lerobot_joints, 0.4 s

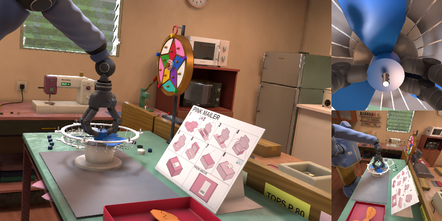R joints 131 27 -120 113 -67 29 -33, 685 -96 985, 0 0 -100, -90 -44 0, 39, tips 0 -34 160, 15 28 160, -15 27 160. Torso joints 532. Base. Camera 639 -1498 1333, 20 97 -16, 98 -19 10
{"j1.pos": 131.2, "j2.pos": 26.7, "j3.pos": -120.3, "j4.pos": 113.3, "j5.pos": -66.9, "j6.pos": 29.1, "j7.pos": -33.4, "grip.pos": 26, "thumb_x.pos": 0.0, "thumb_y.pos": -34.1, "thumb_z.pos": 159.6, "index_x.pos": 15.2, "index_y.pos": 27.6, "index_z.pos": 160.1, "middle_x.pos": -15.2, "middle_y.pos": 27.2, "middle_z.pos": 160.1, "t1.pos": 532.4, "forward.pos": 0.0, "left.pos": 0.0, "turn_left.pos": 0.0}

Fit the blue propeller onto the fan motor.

{"j1.pos": 131.2, "j2.pos": 26.7, "j3.pos": -120.4, "j4.pos": 113.5, "j5.pos": -66.8, "j6.pos": 29.0, "j7.pos": -33.3, "grip.pos": 27, "thumb_x.pos": 0.0, "thumb_y.pos": -35.9, "thumb_z.pos": 162.0, "index_x.pos": 15.2, "index_y.pos": 29.1, "index_z.pos": 160.0, "middle_x.pos": -15.2, "middle_y.pos": 29.1, "middle_z.pos": 160.0, "t1.pos": 532.0, "forward.pos": 0.0, "left.pos": 0.0, "turn_left.pos": 0.0}
